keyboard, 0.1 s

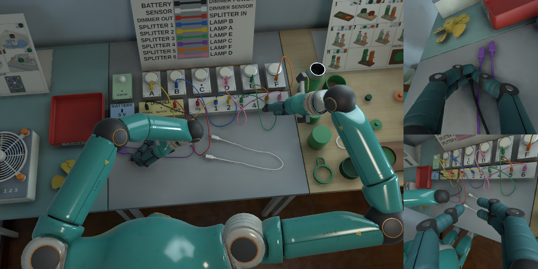R 203 987 474, -50 81 30, 86 45 24, 21, tips 0 -20 146, 12 19 147, -12 18 146. L -219 1251 421, -82 54 -18, 4 37 93, 0, tips 0 10 144, 12 -2 145, -12 -11 147. Base. Camera 1270, 0 93 37, 100 0 0

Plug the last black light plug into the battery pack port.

R> x1 L> r6
